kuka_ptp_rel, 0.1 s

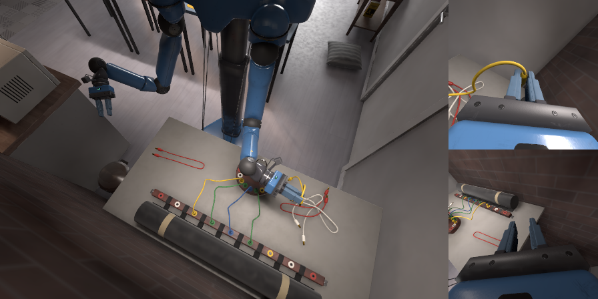R joints 45 17 122 66 -102 138, 514 -368 305, 74 52 -42, 57 -82 0, 27. L joints 16 13 108 -78 -67 -94, 512 550 316, 16 99 3, 86 -16 49, 14. Torso joints 676. Base. Camera 775 378 1080, -38 -20 -90, -43 90 -1

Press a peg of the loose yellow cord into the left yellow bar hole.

L: PTP_REL {A1 -0.24, A2 1.50, A3 -4.13, A4 0.95, A5 1.90, A6 -1.32}
L: GRIP(0.4)
